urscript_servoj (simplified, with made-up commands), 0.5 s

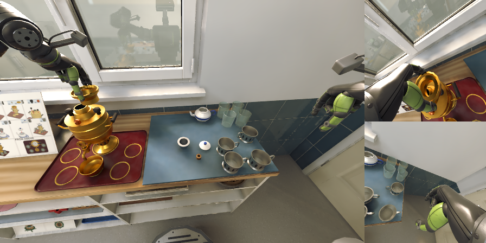R joints 125 93 -85 124 79 -105 52, 341 -441 302, -1 -1 -100, 88 -48 0, 38, tips 15 10 124, 15 84 125, 6 43 74, -10 40 66, -22 39 60. L joints 129 52 -111 92 85 -77 51, 550 306 321, 0 0 -100, -97 -23 0, 83, tips 15 0 124, 24 -99 126, 6 -97 125, -10 -42 56, -22 -42 50. Torso joints 329. Base. Head -6 42. Camera 104 -9 544, 74 -7 -67, -10 -100 0
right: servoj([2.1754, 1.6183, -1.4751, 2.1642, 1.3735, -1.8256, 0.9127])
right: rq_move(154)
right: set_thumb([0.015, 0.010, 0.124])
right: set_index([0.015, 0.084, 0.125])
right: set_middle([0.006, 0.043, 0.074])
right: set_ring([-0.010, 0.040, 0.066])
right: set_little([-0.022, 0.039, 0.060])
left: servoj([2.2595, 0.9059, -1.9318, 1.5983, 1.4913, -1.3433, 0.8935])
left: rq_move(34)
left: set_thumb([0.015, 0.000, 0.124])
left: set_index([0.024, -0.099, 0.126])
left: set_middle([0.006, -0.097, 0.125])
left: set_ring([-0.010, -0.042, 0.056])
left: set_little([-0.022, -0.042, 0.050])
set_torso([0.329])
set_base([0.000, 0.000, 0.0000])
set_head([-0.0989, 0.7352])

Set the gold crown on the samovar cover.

right: servoj([2.1763, 1.6173, -1.4743, 2.1631, 1.3738, -1.8268, 0.9119])
right: set_thumb([0.015, 0.011, 0.124])
right: set_index([0.015, 0.083, 0.125])
right: set_middle([0.006, 0.043, 0.075])
right: set_little([-0.021, 0.039, 0.060])
left: servoj([2.2480, 0.9835, -1.9447, 1.5612, 1.4679, -1.3283, 0.8167])
left: rq_move(73)
left: set_thumb([0.017, -0.032, 0.123])
left: set_index([0.023, -0.082, 0.128])
left: set_middle([0.006, -0.081, 0.124])
set_base([0.000, 0.000, 0.0001])
